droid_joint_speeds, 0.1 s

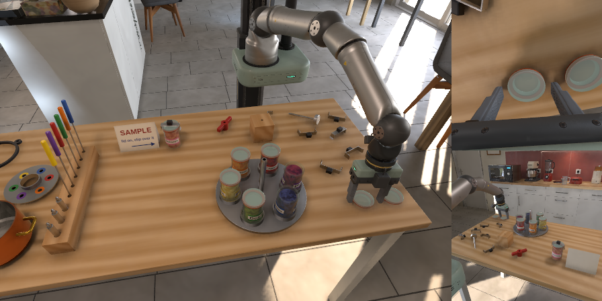R joints -16 70 -14 45 11 56 17, 777 126 23, 17 -3 -99, 17 98 0, 75. Torso joints 514. Base. Camera 1168 -326 667, -71 10 -70, 15 99 -2

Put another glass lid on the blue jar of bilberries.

[0.00, 0.00, 0.00, 0.02, 0.00, -0.02, 0.00, 0.32, 0.000, 0.000, 0.000, 0.00]
